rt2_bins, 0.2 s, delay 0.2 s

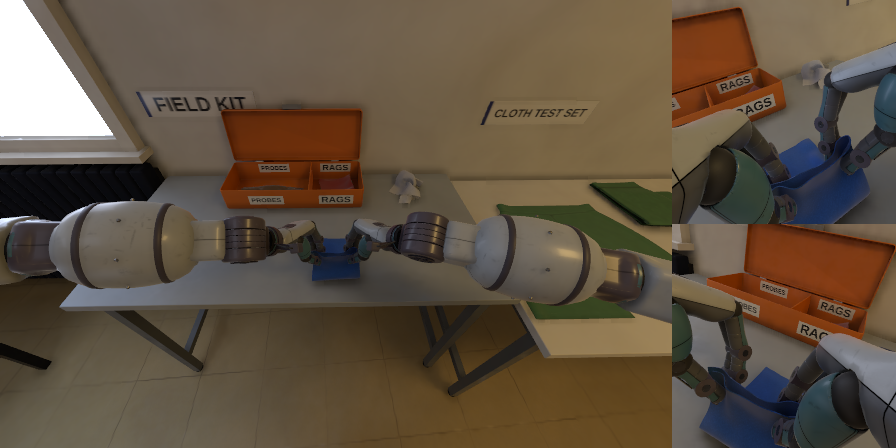R 607 -43 908, -3 37 -93, 97 23 6, 0, tips 22 51 151, 29 70 154, 5 71 154. L 605 52 906, -2 -37 -93, -98 20 -6, 0, tips 22 -50 152, 29 -68 153, 6 -64 154. Base. Head 0 45. Camera 196 0 1447, 71 0 -71, 0 -100 0

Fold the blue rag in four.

0 138 128 127 126 145 127 255 128 128 128 128 128 128 128 128 128 137 128 127 128 145 128 254 128 128 128 128 128 128 128 128 128 128 128 128 128 128
